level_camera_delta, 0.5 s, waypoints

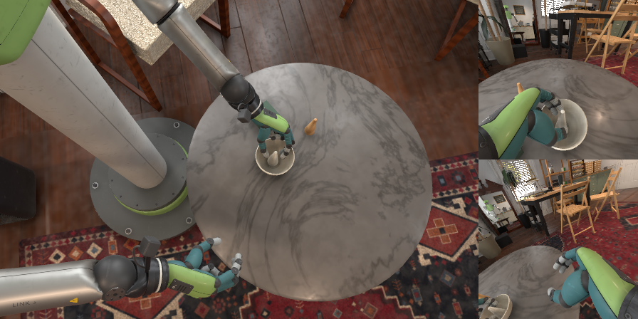R -26 697 13, 52 65 56, 73 0 -68, 38, tips 15 20 124, 24 73 125, 6 73 125, -10 40 66, -21 39 60. L 101 865 282, 4 80 -60, -100 0 -6, 30, tips 15 -25 124, 24 -69 125, 6 -69 125, -10 -41 66, -22 -40 59. Camera 930, 0 96 29, 100 0 0

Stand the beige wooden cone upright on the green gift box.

R500500500500500500501t500500500m500500500l500500500 L529462556502488501508t500504500i500496500m500496500r500501500l500500500
